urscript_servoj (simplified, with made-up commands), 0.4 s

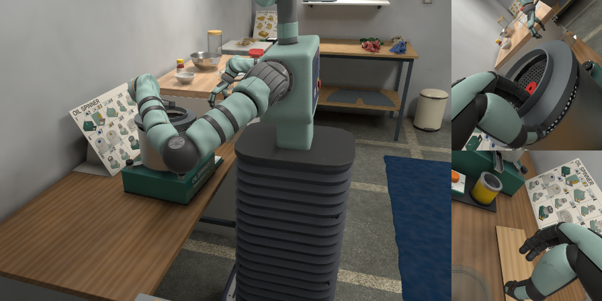R joints -5 66 5 112 104 -73 -11, 378 -383 911, -1 0 -100, 72 69 -1, 40, tips 12 13 104, 20 65 105, 5 65 105. L joints 37 60 -22 120 115 -79 -1, 408 156 1026, 5 -16 -99, -25 95 -17, 28, tips 13 -19 104, 19 -59 105, 5 -60 105. Torso joints 287. Base. Camera -149 1238 1501, 26 -86 -43, -96 -29 -1
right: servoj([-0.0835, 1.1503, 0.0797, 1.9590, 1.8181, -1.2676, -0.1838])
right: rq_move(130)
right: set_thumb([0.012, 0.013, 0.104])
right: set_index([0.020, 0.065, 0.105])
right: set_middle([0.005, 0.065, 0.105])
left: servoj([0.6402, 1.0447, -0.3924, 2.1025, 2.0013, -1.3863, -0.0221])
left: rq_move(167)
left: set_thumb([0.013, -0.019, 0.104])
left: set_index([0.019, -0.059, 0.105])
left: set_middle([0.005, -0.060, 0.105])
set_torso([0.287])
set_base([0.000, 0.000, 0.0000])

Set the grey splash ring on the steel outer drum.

right: servoj([-0.0845, 1.1501, 0.0807, 1.9597, 1.8180, -1.2673, -0.1842])
right: rq_move(129)
right: set_thumb([0.012, 0.012, 0.104])
left: servoj([0.6341, 1.0422, -0.3902, 2.1031, 2.0036, -1.3815, -0.0276])
left: rq_move(213)
left: set_thumb([0.017, -0.050, 0.092])
left: set_index([0.018, -0.042, 0.100])
left: set_middle([0.005, -0.044, 0.099])
set_base([0.000, 0.000, -0.0005])
